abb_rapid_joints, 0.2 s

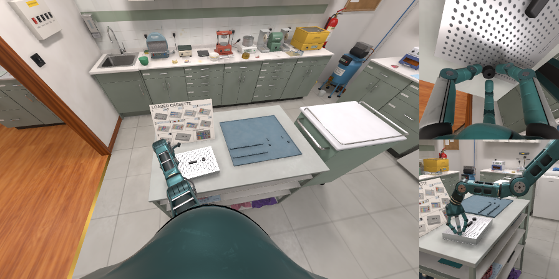R joints -31 33 61 -6 -66 -167, 514 255 61, -18 -6 -98, -93 -33 19, 31, tips 0 -24 152, 20 12 153, -21 12 153. Torso joints 810. Base. Camera 106 3 840, 63 2 -78, 3 -100 0
MoveAbsJ [-30.9,32.9,61.2,-6.0,-65.6,-167.4], vmax, fine, tool0;
g_MoveTo 30.9;
Set_thumb [0.0,-23.9,152.1];
Set_index [20.2,11.7,152.7];
Set_middle [-20.8,12.0,152.8];
Set_torso [810.4];
Set_base [0.0,0.0,0.0];

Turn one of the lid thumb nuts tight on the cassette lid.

MoveAbsJ [-30.9,32.9,61.1,-6.2,-65.7,-167.3], vmax, fine, tool0;
g_MoveTo 30.1;
Set_thumb [0.0,-23.3,152.1];
Set_index [18.9,10.7,152.8];
Set_middle [-19.2,11.1,152.8];
